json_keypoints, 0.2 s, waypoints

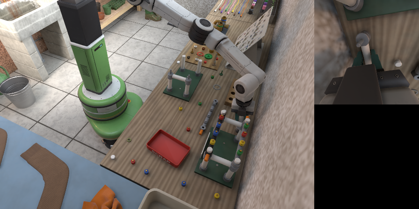R 997 -204 22, 20 1 -98, -98 -5 -20, 27. Base. Camera 895 -963 837, -29 61 -74, 90 43 1
{"arm": {"points": [972.4, -204.2, 139.3, 1020.1, -202.5, 26.7, 973.7, -204.7, 17.0]}, "base": [0.0, 0.0, 0.000]}

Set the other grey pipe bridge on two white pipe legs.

{"arm": {"points": [971.5, -204.6, 139.1, 1016.4, -203.1, 25.9, 975.9, -204.9, 17.4]}, "base": [0.1, 0.0, 0.000]}
